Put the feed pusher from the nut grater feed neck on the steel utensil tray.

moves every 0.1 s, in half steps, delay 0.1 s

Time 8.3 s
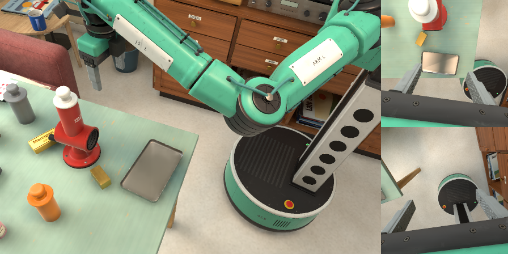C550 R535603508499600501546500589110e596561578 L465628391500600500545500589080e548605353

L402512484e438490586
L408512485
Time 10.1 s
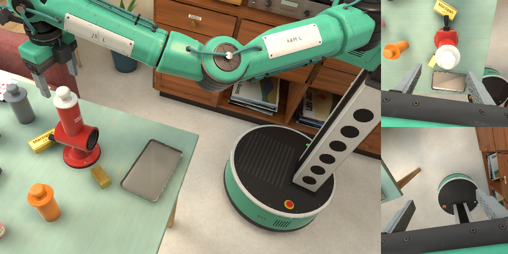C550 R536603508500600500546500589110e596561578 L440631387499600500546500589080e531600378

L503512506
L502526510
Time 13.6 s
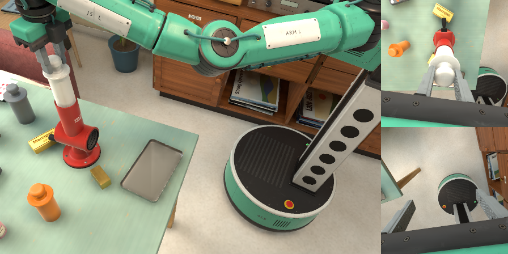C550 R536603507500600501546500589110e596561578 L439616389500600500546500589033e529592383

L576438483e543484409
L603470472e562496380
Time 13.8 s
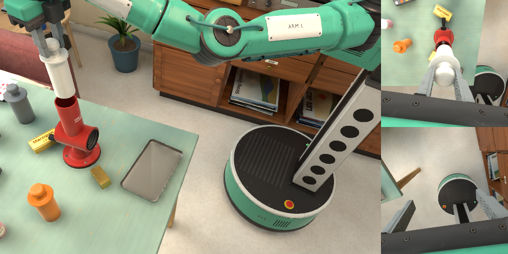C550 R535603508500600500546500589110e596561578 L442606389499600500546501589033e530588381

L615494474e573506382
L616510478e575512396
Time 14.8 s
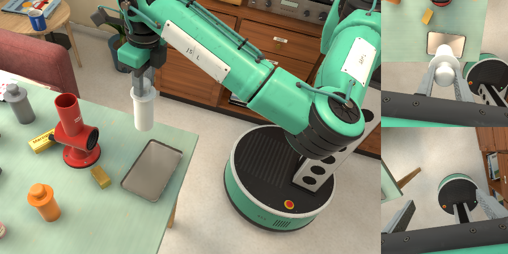C550 R536603507499600500546500589110e596561578 L492624377499600500546501589033e572591333

L524606496
L516606497
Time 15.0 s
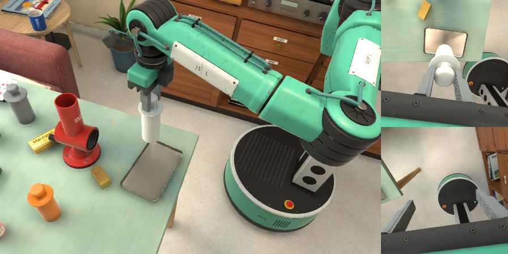C550 R536603508500600500546500589110e596561578 L495635376499600500546501589033e577590330

L510606498
L506600499
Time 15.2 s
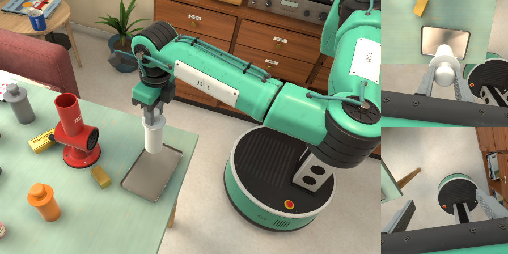C550 R536603508500600500546500589110e596561578 L496647376500600500546500589033e578590330

L504590499
L502566502
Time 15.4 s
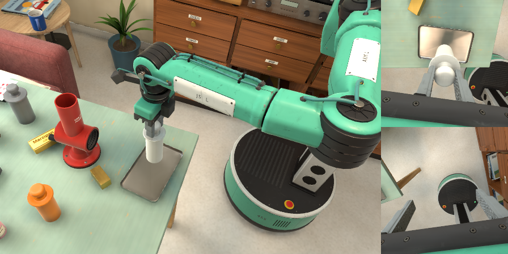C550 R536603507500600500546500589110e596561578 L497659376500600500546500589033e578590330

L502540502
L504518501
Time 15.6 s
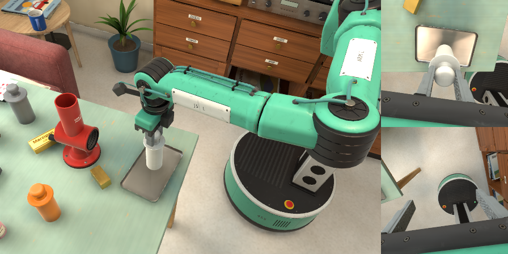C550 R535603507500600500546500589110e595561578 L496667376499600500546500589033e577591330

hold
hold
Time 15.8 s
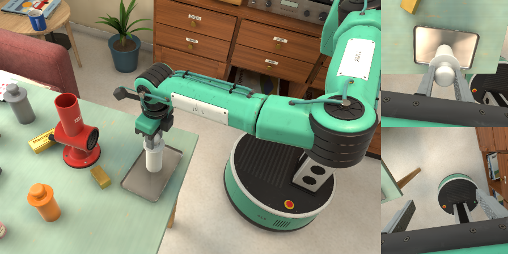C550 R535603507500600500546500589110e596561578 L496670376499600500546500589033e576591331

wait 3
L502496500
hold
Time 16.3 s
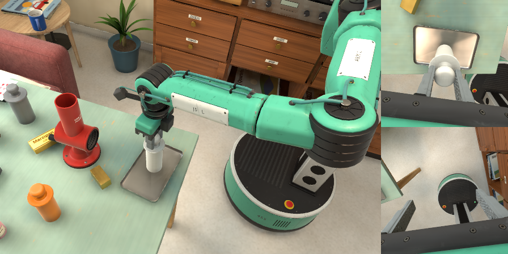C550 R536603508500600501546500589110e596561578 L496670376499600500546500589033e576591331

hold
L502506500
L502516500
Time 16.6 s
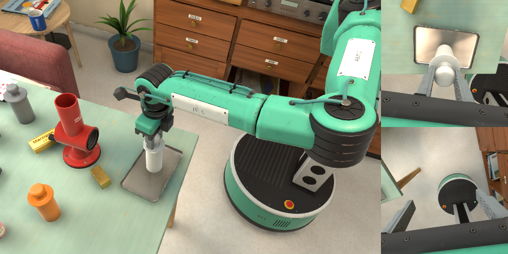C550 R536603508500600501546500589110e596561578 L496670376499600500546500589033e576591331

L502520502
L502520502
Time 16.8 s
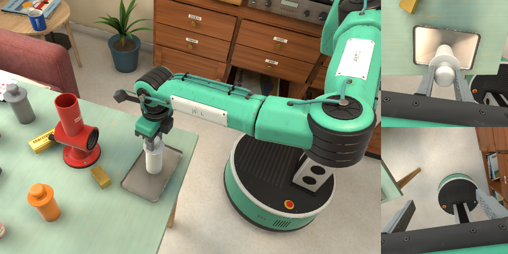C550 R536603508499600500546500589110e596561578 L496672376499600500546500589033e576591331

L504516501
L502510502
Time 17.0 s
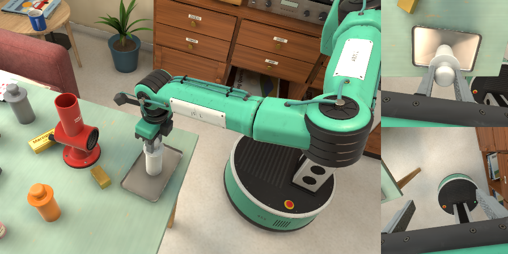C550 R535603507500600500546500589110e596561578 L496675376499600500546500589033e575592331

L502504502
hold
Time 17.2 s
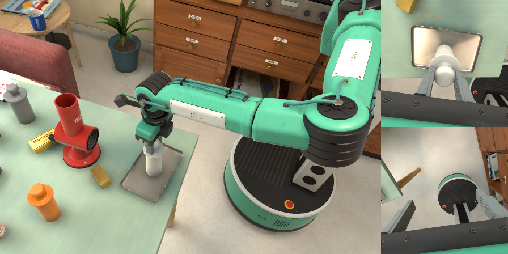C550 R536603507500600501546500589110e596561578 L496676376499600500546500589033e575592331

hold
hold
L502498500500498500540
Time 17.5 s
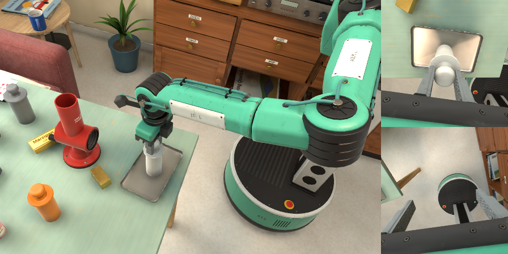C550 R536603507500600501546500589110e596561578 L496676376499600500546500589033e575592331

L502498500500498500540
L502496502500500500532
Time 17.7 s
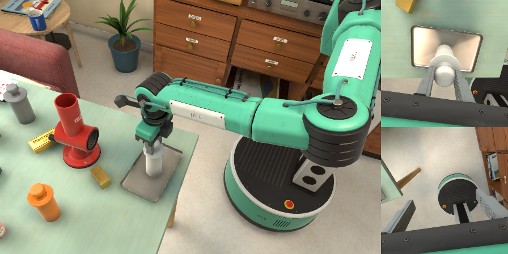C550 R536603508500600501546500589110e596561578 L496676376499600500545500589043e575592331

hold
hold
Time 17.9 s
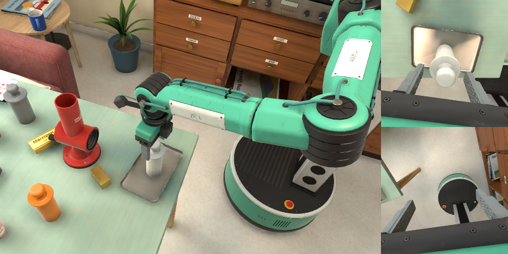C550 R536603508500600501546500589110e596561578 L496676376499600500545500589075e575592331

hold
L504490501
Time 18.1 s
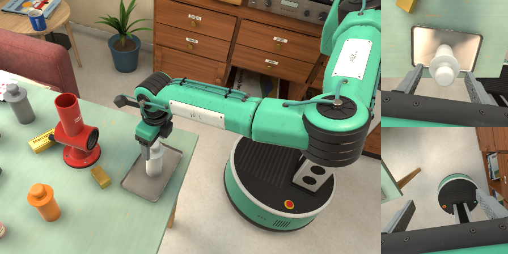C550 R536603508500600500546500589110e596561578 L496676376499600500545500589075e575592331

L504476501
L502452500
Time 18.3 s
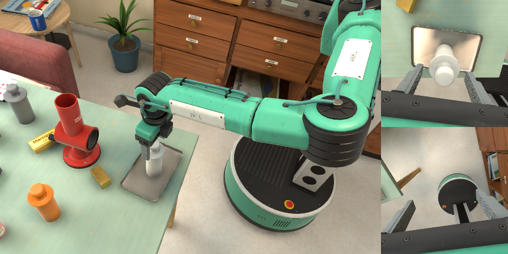C550 R536603508500600500546500589110e596561578 L496675376500600500545500589075e575592331

L500426500
L500410502
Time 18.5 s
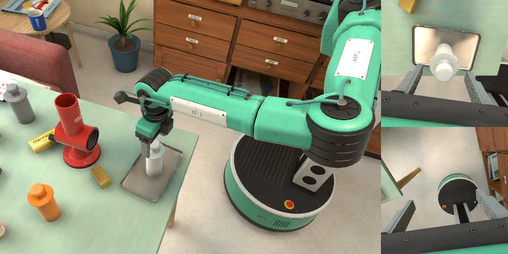C550 R535603507500600501546500589110e596561578 L496671376499600500545500589075e576591331

L502406502
L502418502
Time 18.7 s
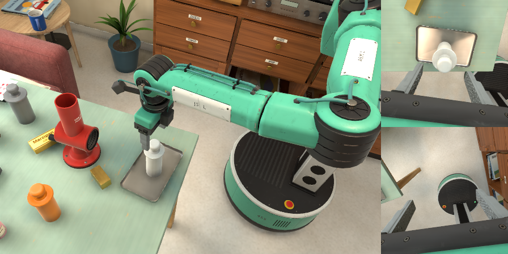C550 R536603507500600501546500589110e596561578 L496662376499600500545500589075e577590330

L502442502
L502468500
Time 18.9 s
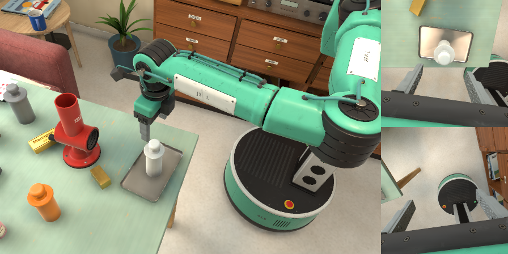C550 R536603508499600500546500589110e596561578 L496652376499600500545500589075e578589330

L502486500
hold
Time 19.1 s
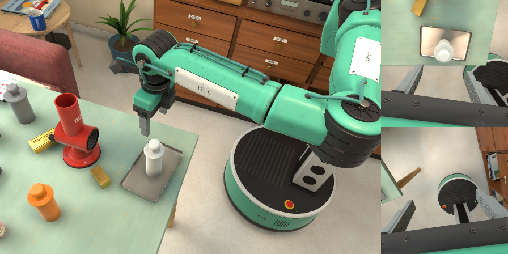C550 R536603508500600500546500589110e596561578 L496649376499600500545500589075e579589329

hold
hold
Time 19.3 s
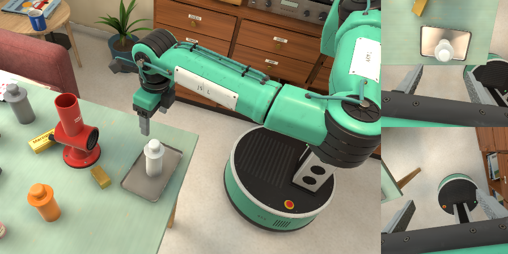C550 R535603507500600501546500589110e595561578 L496648376499600500545500589075e579589329

hold
hold
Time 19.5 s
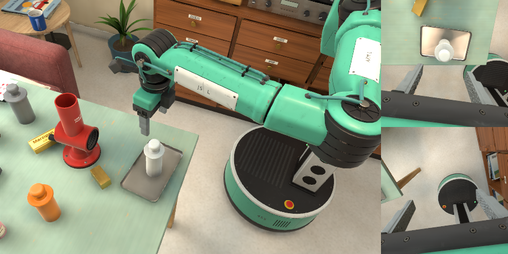C550 R536603507500600501546500589110e595561578 L496648376499600500545500589075e579589329

hold
hold
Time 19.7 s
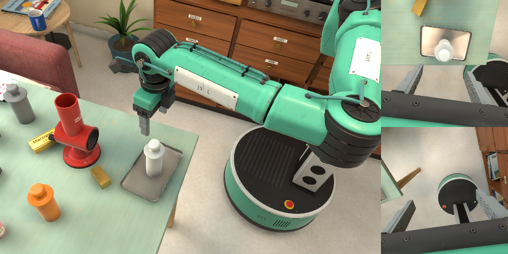C550 R536603507500600500546500589110e596561578 L496648376499600500545500589075e579589330

hold
hold
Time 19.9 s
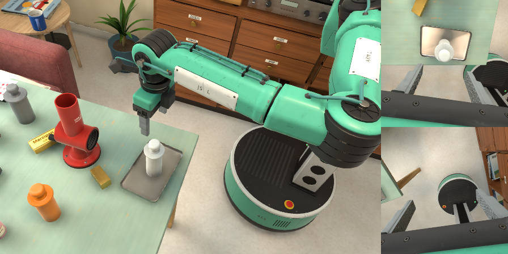C550 R536603507500600501546500589110e596561578 L496648376500600500545500589075e579589330

done
